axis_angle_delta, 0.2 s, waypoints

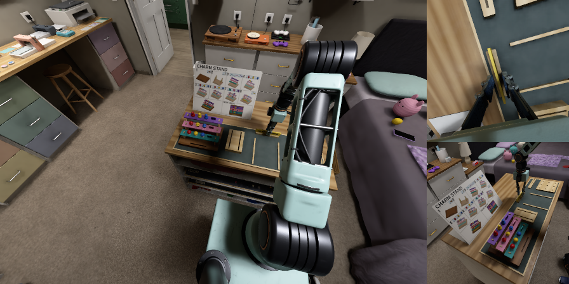R 597 -50 54, 0 0 -100, -100 0 0, 24. Base. Camera -11 152 730, 54 13 -83, 23 -97 0

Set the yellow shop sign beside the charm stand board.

position: 0.0 0.0 0.0; rotation: -0.21 0.98 -0.03 0.1; gripper: 0.0
base: 0.0 0.0 0.0
